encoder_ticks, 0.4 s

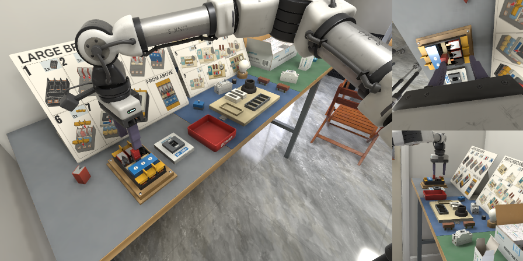R joints 48 105 -95 95 -75 83 -30, 773 -3 94, 0 0 -100, 97 -25 0, 54. Torso joints 578. Base. Camera 440 225 423, 40 -65 -65, -86 -51 -2
2596,3244,964,3133,1192,2998,1705,54,578,0,0,2048

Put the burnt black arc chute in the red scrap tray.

2612,3217,933,3139,1163,2971,1695,34,577,0,0,2049
